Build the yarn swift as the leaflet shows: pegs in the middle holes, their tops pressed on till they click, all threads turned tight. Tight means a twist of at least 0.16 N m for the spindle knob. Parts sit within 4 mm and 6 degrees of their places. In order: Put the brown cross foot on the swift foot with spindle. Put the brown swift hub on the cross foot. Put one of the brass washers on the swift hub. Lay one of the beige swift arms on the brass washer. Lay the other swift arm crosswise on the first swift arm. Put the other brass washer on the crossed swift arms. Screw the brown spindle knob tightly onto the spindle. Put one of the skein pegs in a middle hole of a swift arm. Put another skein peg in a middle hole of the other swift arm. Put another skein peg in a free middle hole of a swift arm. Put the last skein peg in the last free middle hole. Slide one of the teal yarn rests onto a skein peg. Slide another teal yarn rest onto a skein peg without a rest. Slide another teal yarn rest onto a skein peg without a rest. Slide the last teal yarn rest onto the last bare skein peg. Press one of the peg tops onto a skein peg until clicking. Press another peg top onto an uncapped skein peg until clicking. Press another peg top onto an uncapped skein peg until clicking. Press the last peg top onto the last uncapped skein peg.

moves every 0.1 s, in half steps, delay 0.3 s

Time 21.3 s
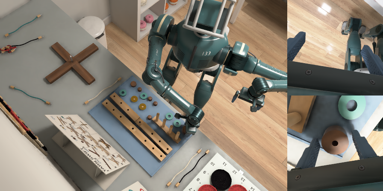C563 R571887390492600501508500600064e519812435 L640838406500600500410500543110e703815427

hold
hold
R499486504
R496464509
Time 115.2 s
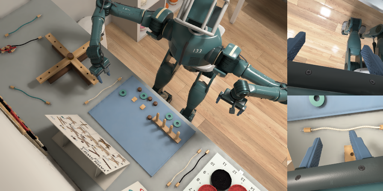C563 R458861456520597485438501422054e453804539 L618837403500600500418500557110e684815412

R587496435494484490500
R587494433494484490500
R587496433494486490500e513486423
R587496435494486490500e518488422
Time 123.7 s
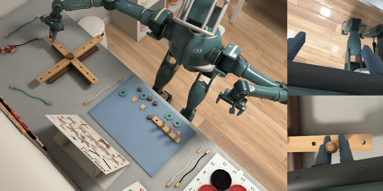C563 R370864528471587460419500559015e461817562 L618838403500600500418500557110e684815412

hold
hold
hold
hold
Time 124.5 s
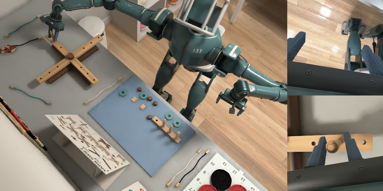C563 R370864528471587460419500559034e461817562 L618838403500600500418500557110e684815412

R542416521
R556416508502494499500
R569426489507484496500
R577440466510476492500
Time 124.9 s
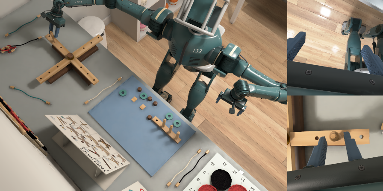C563 R374856531471587459419500559034e463817567 L618838403500600500418500557110e684815412

R580458446513472491500
R581472432514470493500
R579486423514468493500
R576498418512468493500
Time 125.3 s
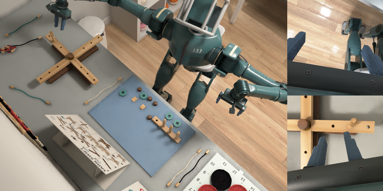C563 R388839529477589461414500551034e467819572 L618838403500600500418500557110e684815412

R572506413512470495500
R570510412512470495500
R567514414511470497500
R567516416511470499500
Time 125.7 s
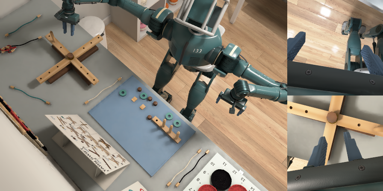C563 R405836513489593466405499530034e466818571 L618838403500600500418500557110e684815412

R567516416511470499500
R569516416509470498500
R570516419506470500500e483478461
R571516423504470499500e485474461
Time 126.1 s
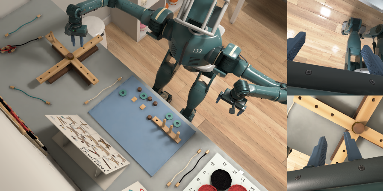C563 R419838495497596473400499509034e462815565 L618838403500600500418500557110e684815412

R573514426504472501500
R575516424502472500500
R575516422500470498500
R577516425500470498500
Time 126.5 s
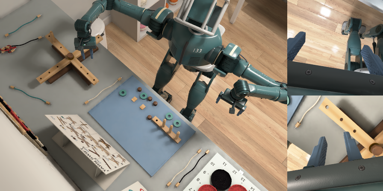C563 R434842477503598479401500486034e458811556 L618838403500600500418500557110e684815412

R578516427498470500500
R578516427496472499500
R580516428495470497500e493482436
R582514428493470496500
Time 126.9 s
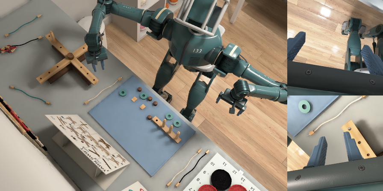C563 R453846459508598482407500462034e453806541 L618838403500600500418500557110e684815412

R582514430491472496500
R584516428491472494500
R584514428490470491500
R586514431490470489500
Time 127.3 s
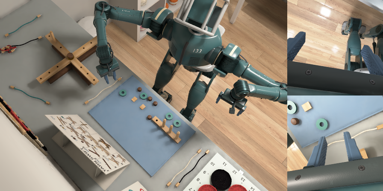C563 R468849445513597481417500445034e452804530 L618838403500600500418500557110e684815412

R587514433488470489500
R587514435488472489500
R587514433489472487500e519512426
R589514434489470485500e524516423
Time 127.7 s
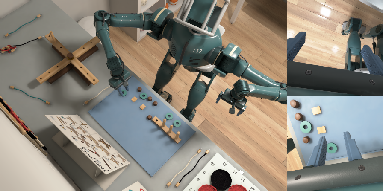C563 R487852429523595478431501428034e453804513 L618838403500600500418500557110e684815412

R589514436490470483500e527524426
R590514436490472481500
R590514438490472481500
R584512445490474481500
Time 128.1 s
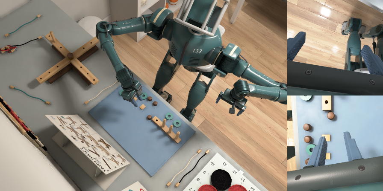C563 R509856413539589478451500413034e459809492 L618837403500600500418500557110e684815412

R572510452494478482500
R550506467497484489500
R522502485497492495500
hold
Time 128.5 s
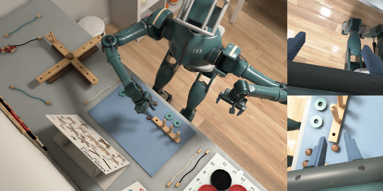C563 R525858402554582482468500405034e465814480 L618838403500600500418500557110e684815412

hold
hold
R513522497500510500500
R526544494500518498500
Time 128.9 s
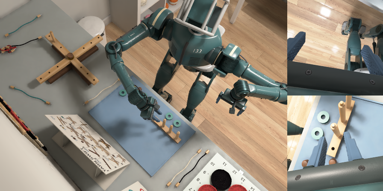C563 R532859397560579485475500403034e469817475 L618838403500600500418500557110e684815412

R535558492500514498500
R536560488
R536560487500502500500
R532552487
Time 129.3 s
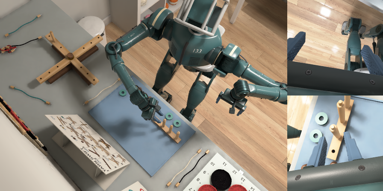C563 R535864397559579481468500405034e469819475 L618838403500600500418500557110e684815412

R520530495
hold
hold
hold
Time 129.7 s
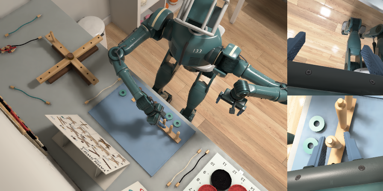C563 R542876394559578479466501406034e474825471 L618838403500600500418500557110e684815412

R500500500500500500474
hold
hold
hold
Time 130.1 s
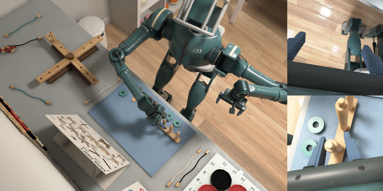C563 R543878394558578479466501406034e474826470 L618838403500600500418500557110e684815412

hold
hold
R498494500
R493468502
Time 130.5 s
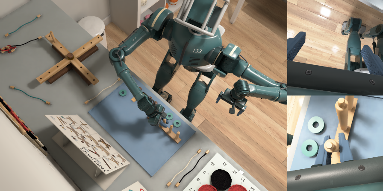C563 R543878394558578479466501406015e474826470 L618838403500600500418500557110e684815412

R484440506500504500500
R454440519500514500500
R422454532500524500500
R403472539500528500500
R401484541500528500500
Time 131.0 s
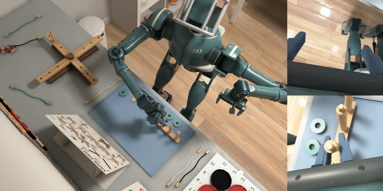C563 R541871395558579478465501406015e472822472 L618838403500600500418500557110e684815412

R398490542500530498500
R397490542500530498500
R396492544500528500500
R398492542502528500500
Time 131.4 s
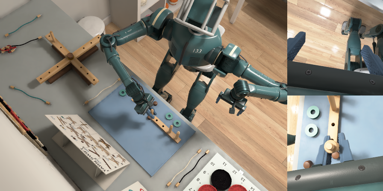C563 R520864404552578466444500417015e458816493 L618838403500600500418500557110e684815412

R398490542502530500500
R398490542500530500500
R398492542500528500500
R396492544500528500500
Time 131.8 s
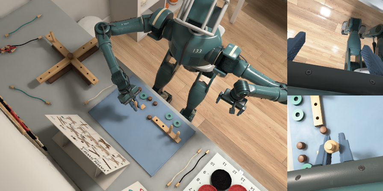C563 R500862412544578456429501429015e453816508 L618838403500600500418500557110e684815412

R394490543500530502500e500494572
R396490544500530502500e503492561
R398492542502530500500
R396492544502530500500
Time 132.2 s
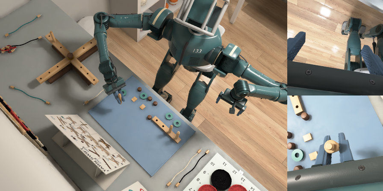C563 R475860423532578447414501449015e451815529 L618838403500600500418500557110e684815412

R396490544500530500500
R398490544500530500500
R398492544500530500500
R396492544500528500500
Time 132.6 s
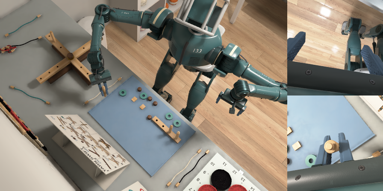C563 R455858431521579442406500467015e452815538 L618838403500600500418500557110e684815412

R396490546500528500500
R396490546500530500500
R397490546500530502500
R397490546501530502500
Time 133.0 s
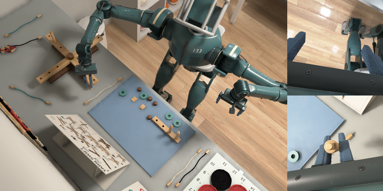C563 R432856441508578439401501488015e454815545 L618838403500600500418500557110e684815412

R396490546502530500500e501492496
R396492544500530500500e499490489
R396490546500530502500
R397492548500530502500
